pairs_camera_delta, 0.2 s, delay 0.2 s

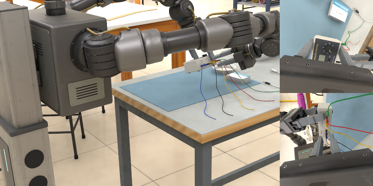R 292 -121 1546, -75 23 61, 46 86 24, 20. L 253 -136 1645, 46 86 24, 61 -11 -79, 70. Base. Camera 561, -5 -94 -34

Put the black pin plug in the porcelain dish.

R: position x=-31 y=+10 z=+25 | L: position x=+0 y=-1 z=+0 rotation rx=-0.1 ry=+0.0 rz=+0.0 grip=-10 | base forward=+0 left=+0 turn_left=+0.0
